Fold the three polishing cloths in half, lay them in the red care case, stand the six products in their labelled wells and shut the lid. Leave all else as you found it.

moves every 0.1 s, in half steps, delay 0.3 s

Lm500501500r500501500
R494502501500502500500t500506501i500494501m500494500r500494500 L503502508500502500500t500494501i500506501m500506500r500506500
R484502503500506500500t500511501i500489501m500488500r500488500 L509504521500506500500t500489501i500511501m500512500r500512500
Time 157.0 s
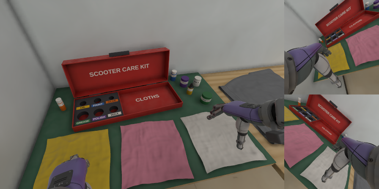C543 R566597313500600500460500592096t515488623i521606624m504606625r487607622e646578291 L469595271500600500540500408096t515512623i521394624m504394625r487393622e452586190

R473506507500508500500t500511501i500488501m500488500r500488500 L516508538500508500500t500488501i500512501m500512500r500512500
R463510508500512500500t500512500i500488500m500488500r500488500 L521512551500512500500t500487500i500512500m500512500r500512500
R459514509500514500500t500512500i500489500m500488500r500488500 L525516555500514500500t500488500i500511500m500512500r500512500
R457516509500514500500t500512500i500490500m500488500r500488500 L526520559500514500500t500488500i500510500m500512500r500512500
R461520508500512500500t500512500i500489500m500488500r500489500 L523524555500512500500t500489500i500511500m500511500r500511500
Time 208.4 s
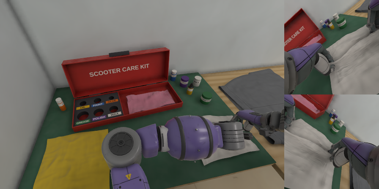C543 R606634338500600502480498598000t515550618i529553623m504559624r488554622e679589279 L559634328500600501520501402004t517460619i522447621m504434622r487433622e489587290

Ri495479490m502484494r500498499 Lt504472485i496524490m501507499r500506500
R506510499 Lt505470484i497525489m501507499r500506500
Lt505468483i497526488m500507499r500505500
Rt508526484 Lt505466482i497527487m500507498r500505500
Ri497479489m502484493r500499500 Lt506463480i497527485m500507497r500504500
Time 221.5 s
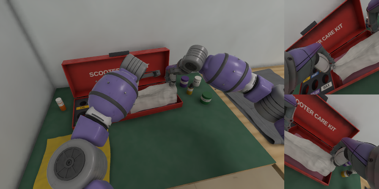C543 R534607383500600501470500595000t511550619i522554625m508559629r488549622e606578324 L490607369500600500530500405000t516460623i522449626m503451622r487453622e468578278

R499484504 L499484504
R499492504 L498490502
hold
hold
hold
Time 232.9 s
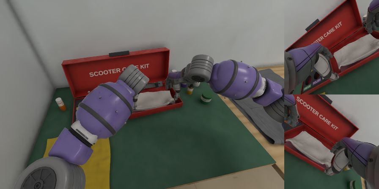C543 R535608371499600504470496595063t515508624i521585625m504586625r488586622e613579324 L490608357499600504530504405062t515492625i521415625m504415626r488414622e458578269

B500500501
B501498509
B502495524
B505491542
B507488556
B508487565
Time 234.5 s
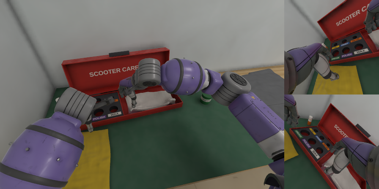C543 R485608357498600503437497578063t515508624i521585625m504586625r488586622e575579342 L448608328498600503563504422062t515492625i521415625m504415626r488414622e451578235

R494504487500502500500 L491504493500502500500
R489506469500506500500 L483506483500506500500
R480510453500510500500 L471510472500510500500
R476510443500512498500 L465512469500512500500
R476514439498512498500 L460512466498512498500
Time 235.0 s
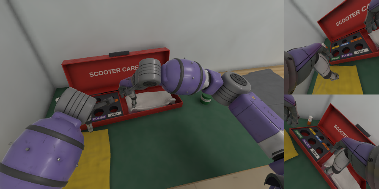C543 R485608357497600503438496578063t515508624i521585625m504586625r488586622e575579342 L448608328498600503562504422062t515492625i521415625m504415626r488414622e451578234

R475514437498512500500 L462512466498512498500
R475514437500512500500 L462514466500510500500
R473512435500512498500 L462514466500512500500
R473512435500512498500 L460514464500512498500
R473514437498512498500 L462514466498512498500e494506466
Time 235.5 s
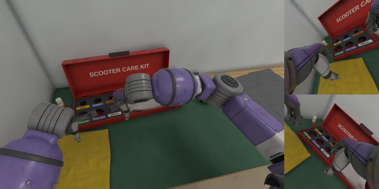C543 R480611342498600502446497584063t515508624i521585625m504586625r488586622e566579339 L439611320498600502554502416062t515492625i521415625m504415626r488414622e447582225

R475514437498512500500 L462512466498512500500e496502464
R475514437498512500500e456490467 L462512466500512500500
R476512441500510500500e458482464 L464512467500510500500
R479510447500510498500e462488466 L467512471498510498500
R483508460500508498500e471492472 L474508478498508498500
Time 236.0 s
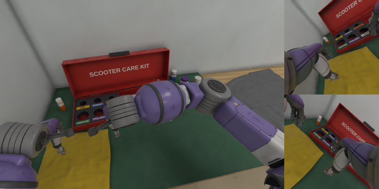C543 R473615326499600501456498590063t515508624i521585625m504586625r488586622e554579332 L429615311499600501544501410062t515492625i521415625m504415626r488414622e446584215

R489506471e480486479 L481506485500506500500
R494504487500502500500 L492504491
hold
R500500500
hold
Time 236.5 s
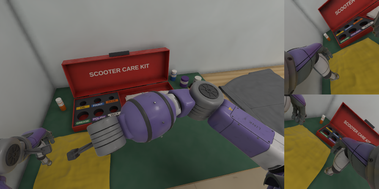C543 R468617313500600501463499593063t515508624i521585625m504586625r488586622e545575324 L422617304500600501537501407062t515492625i521415625m504415626r488414622e445587210

R500500500 L500500500
R495504495498502500500 L493506497500502500500
R490512489498506500500 L487512494500506500500
R484520486500508500500e483498481 L482520489500508500500
R479526485500508500500 L478526487500508500500
R482530487500508500500 L480530489500508500500
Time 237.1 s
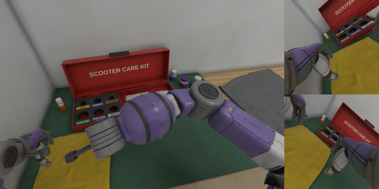C543 R467618312500600501464499593063t515508624i521585625m504586625r488586622e544575323 L421618303499600501536501407062t515492625i521415625m504415626r488414622e445587209

R484536488500506500500 L482536491
R489536492 L487536494500502500500
R491534495 L491536495
R496528499 L496528499
R498520500 L498520500
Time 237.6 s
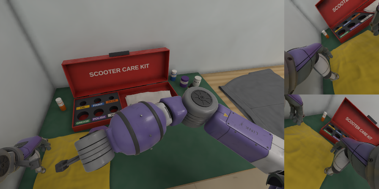C543 R463625309500600500470500595063t515508624i521585625m504586625r488586622e539577318 L416625301500600501530501405062t515492625i521415625m504415626r488414622e445589207

R498510502
hold
R500500500 L500500500
hold
hold
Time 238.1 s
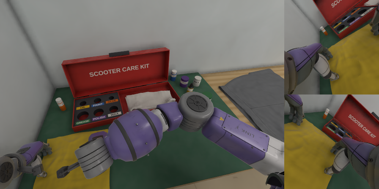C543 R462631308500600500470500595063t515508624i521585625m504586625r488586622e538580317 L415631300500600501530501405062t515492625i521415625m504415626r488414622e445592207

R500502500 L500502500
R500506500 L500506500
R500508500 L500508500
R500508500 L500510500
R500510500 L500510500
R500510500 L500510500
R500510500 L500508500
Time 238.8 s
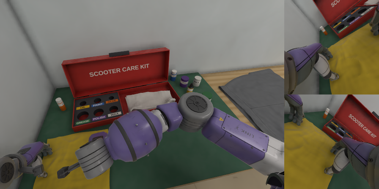C543 R461632308500600500470500596063t515508624i521585625m504586625r488586622e538581317 L415632300500600501530501405062t515492625i521415625m504415626r488414622e445593207

R500508500 L500510500
R500510500
Rm501499500
L500512500m500499500
Lt500499500
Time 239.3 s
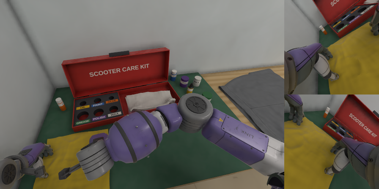C543 R462633308499600501470499596063t515508624i521586625m504586625r488586622e537582317 L415633300499600501530501405063t515492625i521415625m504415625r488414622e445593207

hold
hold
Rm500499501 L498510500t501499500
hold
Rt499500500
L500510500
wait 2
R500510500500500500500
R500510500502500500500 Lm500499501
R500508500
L500512500
R500510500 Lt501498500
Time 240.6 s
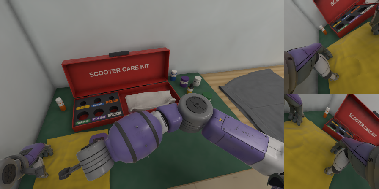C543 R462633309499600501471499596063t515508624i521586625m504586625r488586622e537582317 L415633300499600501530501405063t515492624i521414625m504415625r488414622e445593207

Rt500506500i500495500m500495500r500495500 Lt500494500i500505500m500505500r500505500
hold
Ri500495500r500495500 Li500505500r500505500
Ri500495500m500499500r500495500 Lt500499500i500505500m500501500r500505500
Ri500495500r500495500 Li500505500r500505500
Rt500501500i500495500r500495500 Li500505500r500505500
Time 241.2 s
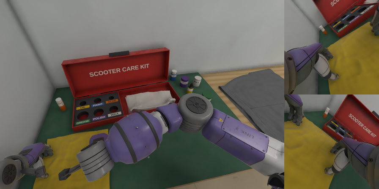C543 R462633308499600501471498596061t515508624i521582625m504586626r488582622e537582317 L415633300499600501530501405061t515492624i521418625m504415625r488418622e445593207

R498508502i500495500m500499500r500495500 Li500505500r500505500
Ri500495500r500495500 Lr500505500
R500508500i500494500r500495500 Li500505500r500505500
Ri500494500r500495500 Li500506500r500505500
R500510500i500493500r500495500 Lr500505500
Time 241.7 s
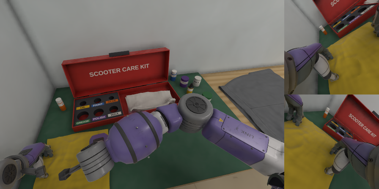C543 R462633308499600501471499596057t515508624i521574626m504586625r488575622e537582317 L415633300499600501530502405060t514493624i521421626m504416625r488426622e445593207

Rt500511500i500493499m500497500r500502500 L500512498t501490500i500505499m500502500r500494500
Rt501529496i499484495m500492498 Lt502472497i500515497m500508499
Rt503545488i499475491m500487497r500503500 Lt504456490i499524494m501513498
R499508504t504548484i499477491m500486497r500499500 Lt505452485i499524493m501515497r500501500
Rt504531487i500483494m500487498r500493500 Lt504465485i500520494m500516497r500508500
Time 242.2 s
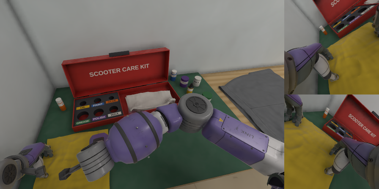C543 R462633309499600502471498596056t515508624i521572626m504584626r488568622e537582317 L415633300499600502530502405059t514493624i521422626m504416625r488431622e445593207

R500506500t503521491i500484495m500489499r500492500 Lt502482492i500516495m500515497r500511500
Rt503518492i498483494m500491499r500491500 Lt502483492i499517494m500513497r500510500
Rt503516492i496483493m500491499r500491500 L498508500t502485493i498517493m500510498r500509500
R500506498t504517491i496482492m500491498r500492500 Lt503484492i499518493m500510498r500507500
Rt505518490i496481491m501491498r500494500 Lt504483491i497519492m501510498r500506500
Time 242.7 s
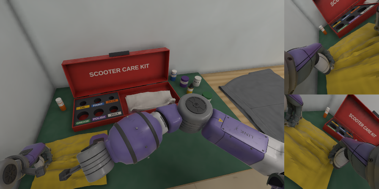C543 R462634309499600502471498596000t516548616i523550621m504566622r488565622e537582317 L415634300500600501530501405000t517451615i521446622m504435622r488433622e445594207

Rt507519490i497479491m501491498r500495500 Lt504483491i496519492m501511498r500505500
Ri497479490m501490498 Lt506482490i498521490m501511497r500504500
Rt507521488i497478489m501489497r500496499 Lt505481489i497521490m501512496r500504500
Rt507523487i497478488m501488496r500496499 Lt506480488i497522489m501513495r500503500
Lr500503499
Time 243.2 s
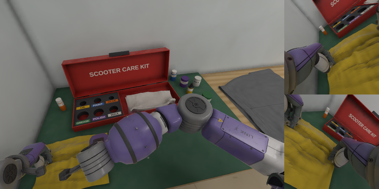C543 R461634309499600502471498596000t512550617i521547623m504561623r488554622e537582317 L415634301499600502530502404000t514449616i522448623m504440623r488444622e445594207

Ri497478487r500498500 Lt506479488i497522488m501514495
Rt508524486m500487495r500498500 Li497523488
Lt506478487r500501500
Lm500515494r500502500
Rt508524485m502486495 Lt506477486i497523488
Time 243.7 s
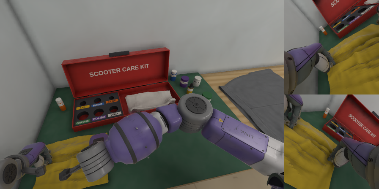C543 R461634309499600502471497596000t512550618i521545624m504561624r487549622e537582317 L415633301499600502530502405000t514449617i522450624m504440625r488449621e445593207

Rr500499500 Lt507477486
R502504498 L499508494m502515494
R500496498r500499500 L499502494r500501500
R500488498 L499492496i498519489m502516493
R502478500498500500500t508525485i497480488 L502484498496500499500
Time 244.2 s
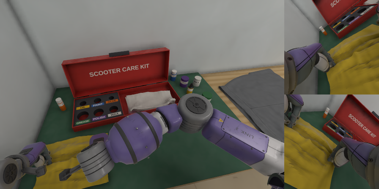C543 R462634309499600502471497596000t512550618i521543623m504561624r487548622e537582317 L415633301499600502529502404000t512448618i521455623m502441625r488451621e445593207

R502472500496500501500 L504476499498500498500t508477486i498519489
R502470502m500485493 L504472501r500501500
R500472502498500498500 L504474501
R500474500 L502474502498500500500t508476485i498519489m503515493
R500480500 L502478502
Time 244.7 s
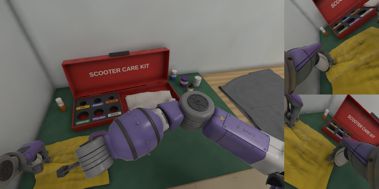C543 R462629308499600500471500596000t512550618i521542623m504561626r487547622e538580317 L415629300500600500530500405000t512448618i521456623m502442626r488452621e445592207

R502486500 L502486500
L500494500500500498500m500516492
hold
hold
Li498519489m502516492
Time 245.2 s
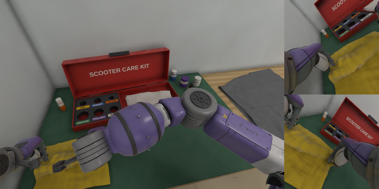C543 R462624309500600500470500596000t511551618i520542622m502559625r487547622e538576317 L416624300500600499530499404000t513447618i521456623m505441627r488453621e445590208

hold
hold
hold
R500490500 L502490500
R502478498 L502478500
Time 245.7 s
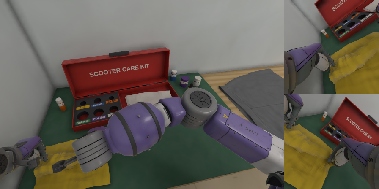C543 R462624309500600500471500596000t511551618i520541622m502559625r487547622e538576317 L416624300501600499530499405000t512447618i520457623m505442627r488453621e445590209

R504464497 L504464501500500502500
R506460499 L504460501
R510454500e512458498 L509454503
R512454502 L511454502
R513454504 L512454502502500500500
R515456506 L514456502
